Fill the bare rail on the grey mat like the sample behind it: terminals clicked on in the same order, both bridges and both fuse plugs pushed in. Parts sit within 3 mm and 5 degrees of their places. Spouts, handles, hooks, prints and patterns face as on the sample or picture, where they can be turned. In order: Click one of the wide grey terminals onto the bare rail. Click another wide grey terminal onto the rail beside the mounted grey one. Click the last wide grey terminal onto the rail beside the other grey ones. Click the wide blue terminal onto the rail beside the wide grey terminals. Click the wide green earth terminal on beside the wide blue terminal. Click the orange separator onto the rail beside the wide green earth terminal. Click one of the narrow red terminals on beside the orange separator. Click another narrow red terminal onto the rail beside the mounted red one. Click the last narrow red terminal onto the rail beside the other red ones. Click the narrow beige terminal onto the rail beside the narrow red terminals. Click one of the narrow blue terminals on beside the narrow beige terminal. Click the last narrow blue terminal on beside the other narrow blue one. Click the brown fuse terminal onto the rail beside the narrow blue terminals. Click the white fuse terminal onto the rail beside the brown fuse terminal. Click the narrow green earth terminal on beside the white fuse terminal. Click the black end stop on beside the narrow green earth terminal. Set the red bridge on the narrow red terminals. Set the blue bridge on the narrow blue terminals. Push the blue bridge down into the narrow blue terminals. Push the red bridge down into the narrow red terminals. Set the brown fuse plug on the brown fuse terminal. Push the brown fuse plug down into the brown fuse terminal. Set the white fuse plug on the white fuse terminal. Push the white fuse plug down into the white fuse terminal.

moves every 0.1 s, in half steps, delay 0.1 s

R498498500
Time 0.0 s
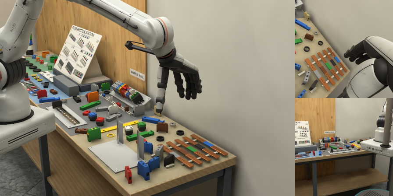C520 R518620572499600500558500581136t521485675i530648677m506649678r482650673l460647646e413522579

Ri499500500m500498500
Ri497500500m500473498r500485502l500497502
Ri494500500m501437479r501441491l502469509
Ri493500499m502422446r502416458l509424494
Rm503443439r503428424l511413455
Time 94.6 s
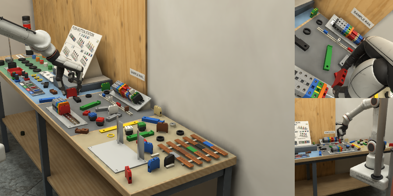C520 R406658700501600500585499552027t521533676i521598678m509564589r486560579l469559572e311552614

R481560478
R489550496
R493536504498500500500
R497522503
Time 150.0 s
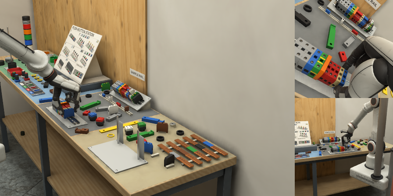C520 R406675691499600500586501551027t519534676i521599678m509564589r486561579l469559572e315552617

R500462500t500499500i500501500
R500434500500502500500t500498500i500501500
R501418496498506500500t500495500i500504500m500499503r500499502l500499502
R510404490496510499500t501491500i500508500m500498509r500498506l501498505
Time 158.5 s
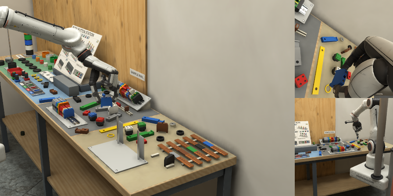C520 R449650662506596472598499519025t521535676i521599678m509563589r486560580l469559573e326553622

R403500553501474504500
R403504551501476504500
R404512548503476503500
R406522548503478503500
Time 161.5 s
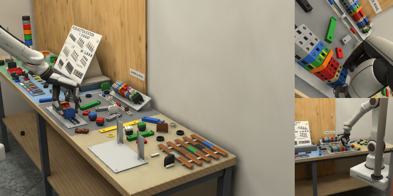C520 R407675688515596478585499553026t520535676i521599678m509564589r486561579l469559573e317552620

R498522498
hold
hold
R499522496498504502500t507536490i506465489
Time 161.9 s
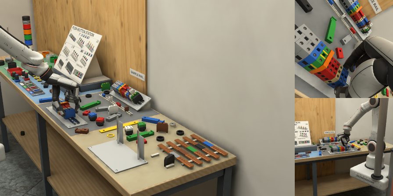C520 R407676688515596478585499552026t518534676i520599678m509564589r486561579l469559573e317552620

R500526498498508502500t507538489i506463488
R499528496t507538488
R499528496t508539488
hold
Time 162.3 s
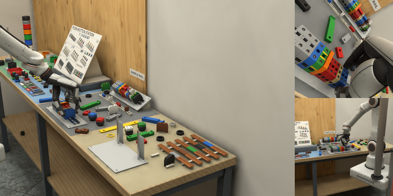C520 R408676688514596477587499549026t516534676i521598677m509564589r486561579l469559573e318552621

R499528496
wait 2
R499512494t508536489i506466489
R501498494t508534491i506468491
R501494494t507532491i505469491
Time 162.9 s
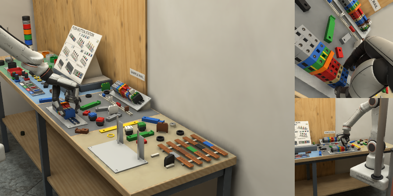C520 R408676688514596477587499549026t517534676i521598678m509564589r486561579l469559573e317552620

R499494496t505531492i504470492
Rt504530492i503471492
Rt503529492
Rt503528493i504471492
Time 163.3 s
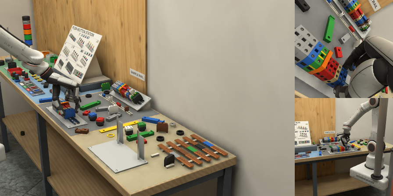C520 R408675688514596477587500549026t520535676i522599678m509564589r486561579l469559573e317552620

hold
R500496498t503527493i504472492
R500490498500498500500
R501482496502496500500
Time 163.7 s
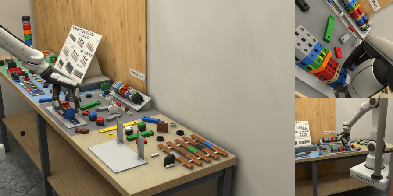C520 R408674688514596477587500550026t519535676i522599678m509564589r486561579l469559573e316552619

R503480495502494500500
R503484495500496500500
R502490498
R500496498
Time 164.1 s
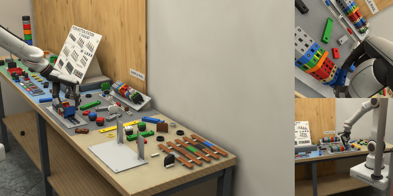C520 R408671687514596477585500552026t519535676i522599678m509564589r486561579l469559573e314552617

hold
hold
R498504502500502500500
R497508505500506498500t502527493
R497512505502508498500
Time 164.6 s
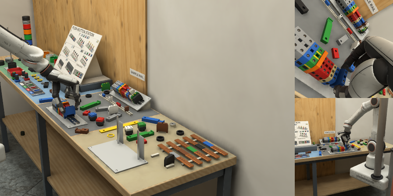C520 R408672687514596477586499551026t519535676i522599678m509564589r486561579l469559573e315552618

R498512500
R498512500500502500500
R498510502
R497512503
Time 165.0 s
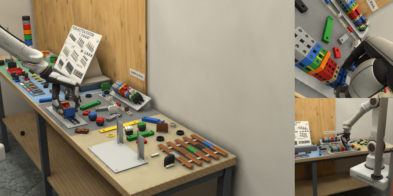C520 R407675688514596477588499548026t519535676i522599678m509564589r486561579l469559573e317552620

R498516500
R498518500
R498522498
R498522498t507527493
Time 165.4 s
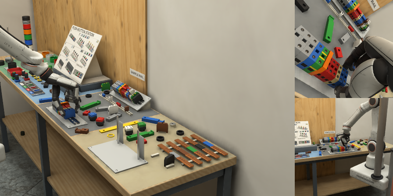C520 R407676688515596477588498548026t516535676i522599678m509564589r486561579l469559573e317552621

hold
hold
R498524498498504502500t508536490i505465489
R498526498498508502500t508538489i505463488
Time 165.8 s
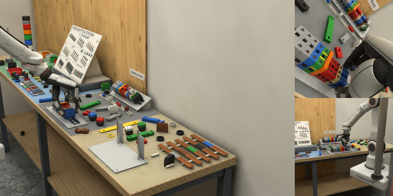C520 R407676688515596477588498548026t516534676i521599678m509564589r486561579l469559573e318552621

R500528498500506502500t509539488
R499528496
hold
hold
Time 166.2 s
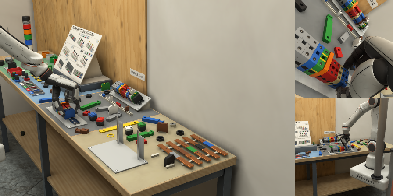C520 R407676689514596477590497544025t514534676i521598677m509564589r486561579l469559573e318552622

R499512494t510537489i506465488
R501498494t510535490i506467490
R501494494t509532491i505469491
R499494496t508531491i505470491
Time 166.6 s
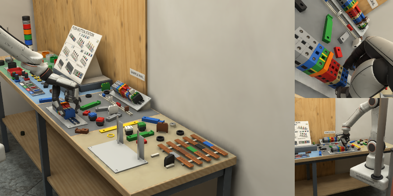C520 R408676688514596477589498545026t516534676i522598678m509564589r486561579l469559573e317552621

Rt506530492i503471492
Ri504472492
R500498498t505529492
hold
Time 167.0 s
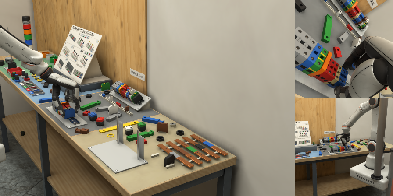C520 R407675688514596477589498545026t517534676i522599678m509564589r486561579l469559573e317552621

R500496498t504528493i503472492
R500490498500498500500
R499482496500496500500
R501482496500494500500
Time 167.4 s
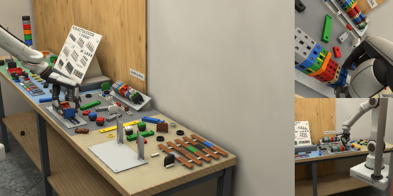C520 R407673688514596477589498546026t518534676i522599678m509564589r486561579l469559573e316552619

R503484495500494500500
hold
hold
R500500498
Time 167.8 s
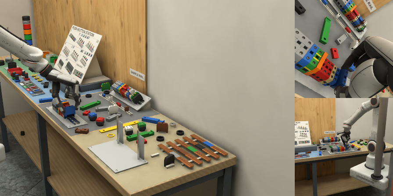C520 R408671687514596477588498548026t518534676i522599678m509564589r486561579l469559573e315552618

hold
Rt503528493
hold
R500502500500502500500
R498506502500504500500
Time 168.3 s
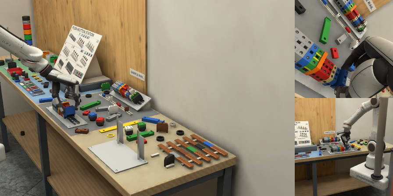C520 R408671687514596477588498548026t517534676i522599678m509564589r486561579l469559573e315552618

R499510504
R498512502500502500500
R498512500500502500500
R498510500
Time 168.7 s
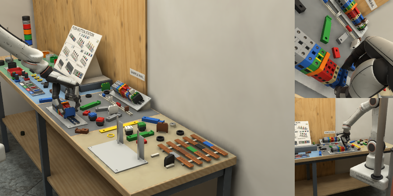C520 R408674688514596477589498546026t517534676i522599678m509564589r486561579l469559573e317552620

R498510502
R498514502t502528493
R498518500
R498520498
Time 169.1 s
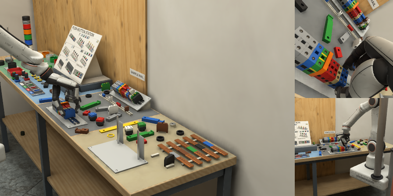C520 R408676689514596477589498546026t514534676i521598678m509564589r486561579l469559573e318552621

R500522498
Rt509528494i504473493
R499520496
hold
hold
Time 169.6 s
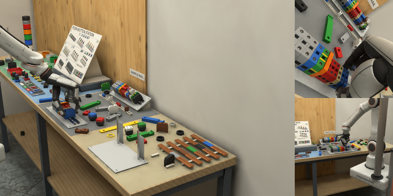C520 R408676689514596477589498545026t514534676i521598677m509564589r486561579l469559573e318552622

R499524496500504502500t510537489i506466489
R499526496500510502500t510539488i506464488
R499528496
R499530496i506464488
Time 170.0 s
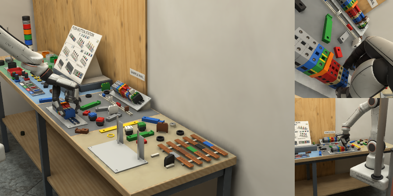C520 R408676689514596477591497542026t512534676i521597677m509564589r486561579l469559573e319552623

hold
hold
R499512494t512536490i505467490
R499498494t512534491i505469491
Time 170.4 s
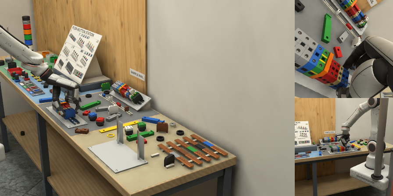C520 R408676689514596477591497541026t513534676i521598677m509564589r486561579l469559573e318553622

R499494494t510532492i504470492
R499494496t509531492i504471492
Rt508530492i503472491
Ri503472492
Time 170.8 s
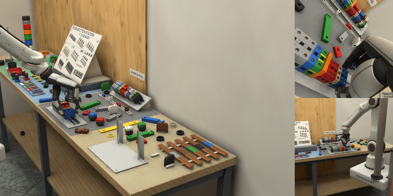C520 R408676688513596477591498542026t515534676i522598678m509564589r486561579l469559573e318552621

Rt507529493
Ri503473492
Rt505522495i502479495
R500498498t502508499i501493499
Rt500499500i500501500
R498484498t500499500i500501500
R500464500t500499500i499502500
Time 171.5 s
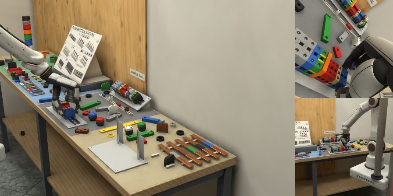C520 R408673688513596477591498542029t515532676i522601678m509564589r486561579l469559573e317552621

R510440498500504502500t500498500i500501500
R523426495500506502500t502493500i500505500m500499503r500499502l500499502
R552428484504508501500t504491500i500508500m500498509r500498506
R580444474504512501500t504493500i499507500m500498512r500495507l501497507
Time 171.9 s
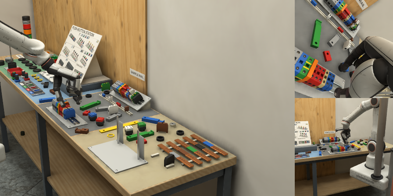C520 R413661687511597478592498538036t517526676i522605678m509563592r486560581l469558574e314552617

R599466465506516501500t504497500m500498510r500498508l501498505
R603484464506518501500m499500507
R606496460506520499500m499500505r500500506l500500502
R606500460508520498500r500500503l500500502
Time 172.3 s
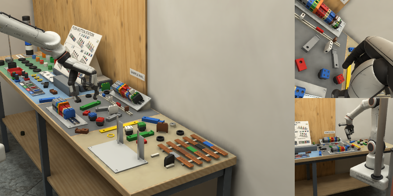C520 R434656679507598481597498526041t521523676i521609678m509561604r486558590l469556579e323553622

R606500460508522498500r500500503l500500502
R606498460508522498500r500500502l501500502
R606500460508522498500l501500502
R606502460507522496500l501500503
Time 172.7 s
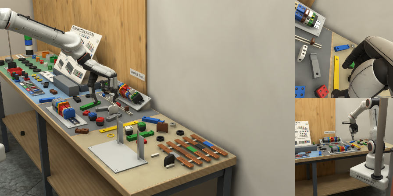C520 R457656671503599486599499510041t521523676i521609678m508561605r486557593l470556582e337557627

R606502460507522496500
R606500460508522498500l500499502
R604500460508522498500
R602500460507522496500
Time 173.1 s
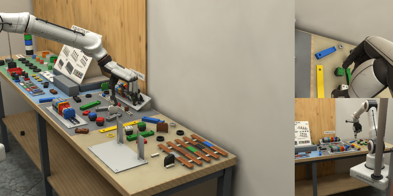C520 R479656663500600492600499494041t521523676i521609678m508561605r486557594l470555585e353564630

R602500460505520497500
R602502460505518497500
R602508462506516499500
R594514464505516497500
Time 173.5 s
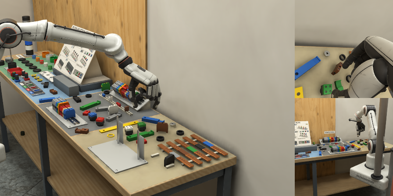C520 R501656655499600497598501480041t521523676i521609678m508561605r486557594l470555585e371576631

R575524471505512497500
R554532477503508497500
R530532489501506496500
R512528497
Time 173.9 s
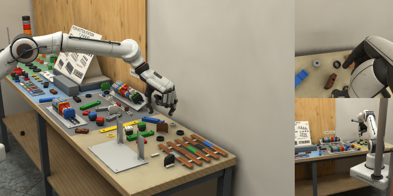C520 R514663650498600500596502473041t521523676i521609678m508561605r486557594l470555585e381588631

R500514500
hold
R498498500
R498498500500500500500
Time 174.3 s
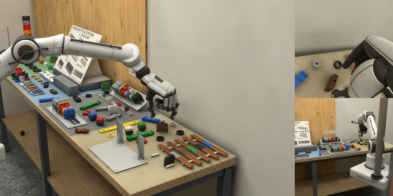C520 R515665650500600500596500473041t521523676i521609678m508561605r486557594l470555585e381588631

hold
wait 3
R496496501
R494496501
hold
